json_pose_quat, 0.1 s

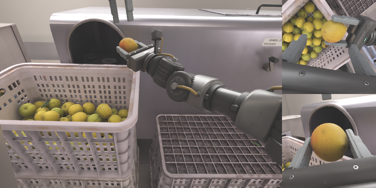R 523 301 1062, 12 98 14, 98 -14 15, 64. L 526 328 1153, 2 -18 -98, -12 -98 17, 82. Camera 168 -117 1214, 60 58 -55, 71 -71 2
{"right": {"position": [0.523, 0.301, 1.062], "rotation": [0.456, -0.457, -0.471, -0.601], "gripper": 0.064}, "left": {"position": [0.526, 0.328, 1.153], "rotation": [0.088, 0.994, -0.057, 0.014], "gripper": 0.082}}

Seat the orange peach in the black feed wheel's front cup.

{"right": {"position": [0.522, 0.325, 1.072], "rotation": [0.463, -0.440, -0.465, -0.613], "gripper": 0.062}, "left": {"position": [0.526, 0.335, 1.140], "rotation": [0.088, 0.993, -0.079, 0.012]}}
